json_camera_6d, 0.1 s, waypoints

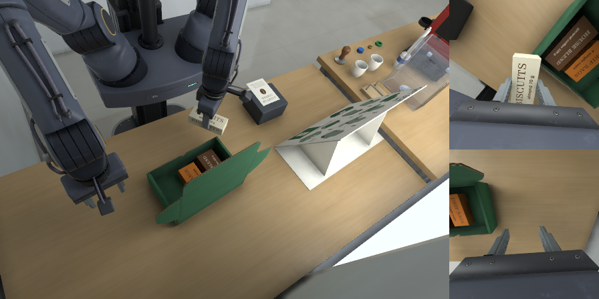R -272 104 636, -15 50 85, -80 45 -40, 59. L -46 -97 854, -14 49 86, -36 78 -51, 47. Base. Camera 817, 15 -50 -85
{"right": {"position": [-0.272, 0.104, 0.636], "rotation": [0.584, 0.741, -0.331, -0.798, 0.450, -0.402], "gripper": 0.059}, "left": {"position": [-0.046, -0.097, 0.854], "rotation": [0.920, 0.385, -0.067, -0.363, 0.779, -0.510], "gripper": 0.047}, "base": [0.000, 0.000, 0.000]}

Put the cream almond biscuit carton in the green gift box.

{"right": {"position": [-0.273, 0.105, 0.635], "rotation": [0.575, 0.744, -0.341, -0.805, 0.441, -0.396], "gripper": 0.059}, "left": {"position": [-0.086, -0.023, 0.803], "rotation": [0.776, 0.594, -0.212, -0.613, 0.629, -0.478], "gripper": 0.041}, "base": [0.000, 0.000, 0.000]}
